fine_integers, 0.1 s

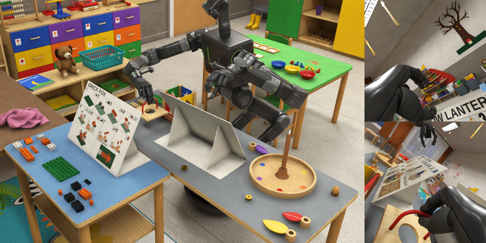R 553 91 874, -1 53 -85, -1 85 53, 0, tips 15 40 124, 24 50 125, 7 49 126, -10 41 60, -22 41 54. L 442 475 1072, 67 37 -64, -56 -31 -77, 46, tips 15 -16 124, 24 -77 125, 6 -77 125, -10 -41 66, -22 -39 60. Base. Camera 1268 1744 1812, -41 -76 -51, -88 47 2
55290,9087,87428,236,-30094,-8628,0,1495,4047,12435,2369,5009,12525,671,4913,12551,-957,4098,6000,-2159,4059,5410,44219,47476,107169,-20076,11811,-5522,4628,1497,-1603,12429,2375,-7712,12525,643,-7749,12505,-963,-4067,6590,-2152,-3934,5960,0,0,0

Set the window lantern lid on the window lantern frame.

55218,9137,92253,-3138,-30601,-8280,0,1508,4584,12268,2257,4799,12479,632,4635,12419,-964,4108,5989,-2140,4060,5399,44206,47499,107181,-20082,11807,-5521,4601,1482,-1594,12430,2410,-7782,12522,642,-7817,12501,-964,-4070,6603,-2138,-3898,5928,-4,18,0
